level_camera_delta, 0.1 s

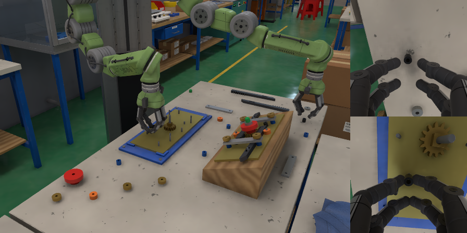R -84 549 991, 0 100 0, 92 0 -38, 8, tips 18 -12 146, 18 13 146, -18 7 144, -18 -5 144. L 544 561 1147, 0 100 0, -80 0 60, 24, tips 18 20 147, 18 -20 147, -18 -20 147, -18 20 146. Base. Camera 598, 0 45 89, 100 0 0

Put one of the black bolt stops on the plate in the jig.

R500504500500500500492t500509496i500487495m500493497r500507497 L501506501500492499501t500501500i500500500m500501500r500499500 B500500500
